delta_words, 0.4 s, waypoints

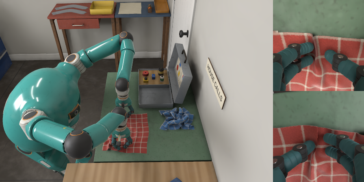R -96 997 711, 0 100 -1, -100 0 4, 14, tips 0 -14 146, 12 16 146, -12 18 146. L -93 997 926, 0 100 0, 100 0 -3, 17, tips 0 18 145, 12 -16 146, -12 -16 146. Base. Camera 1014, -1 66 75, 100 2 0

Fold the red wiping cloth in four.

R right 1 down 3 near 1 tipaway 0 close 14t500508500i500492500m500492500 L down 3 away 1 tipaway 0 close 11t500494500i500506500m500506500 B500500500
